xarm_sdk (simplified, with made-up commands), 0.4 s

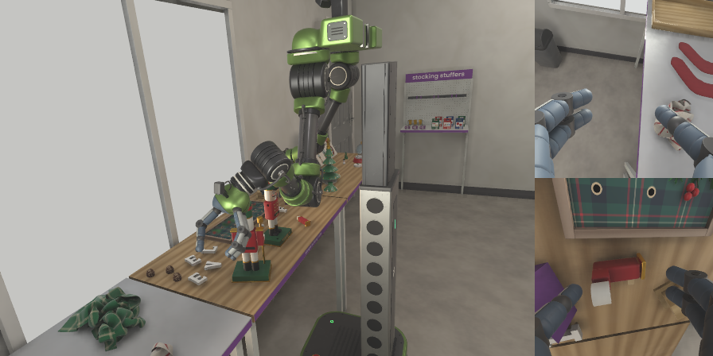R 559 -333 913, 20 -21 -96, 98 10 18, 88, tips 0 -53 146, 12 51 147, -12 52 147. L 99 824 1246, 0 71 -70, 100 2 2, 66, tips 0 42 145, 12 -41 146, -12 -41 147. Base. Camera -322 1340 1597, 45 -84 -30, -89 -45 -9
right.set_servo_cartesian([559.4, -333.4, 913.4, 169.1, 12.9, 93.7])
right.set_gripper_position(591)
right.move_thumb(0.0, -53.2, 145.9)
right.move_index(11.5, 51.5, 146.5)
right.move_middle(-11.5, 51.7, 146.5)
left.set_servo_cartesian([98.6, 824.3, 1245.5, 178.7, -45.3, 92.2])
left.set_gripper_position(442)
left.move_thumb(0.0, 41.8, 145.4)
left.move_index(11.5, -40.7, 146.5)
left.move_middle(-11.5, -40.8, 146.7)
base.move(0.0, 0.0, 0.0)

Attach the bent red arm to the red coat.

right.set_servo_cartesian([562.9, -339.2, 873.6, 173.2, 12.1, 93.3])
right.set_gripper_position(595)
right.move_thumb(0.0, -53.5, 145.8)
right.move_index(11.5, 51.8, 146.5)
right.move_middle(-11.5, 52.2, 146.5)
left.set_servo_cartesian([99.8, 824.0, 1245.6, 178.8, -45.3, 92.1])
left.set_gripper_position(445)
left.move_thumb(0.0, 41.7, 145.3)
left.move_index(11.5, -40.4, 146.5)
left.move_middle(-11.5, -40.6, 146.8)
base.move(0.0, -0.1, 0.0)
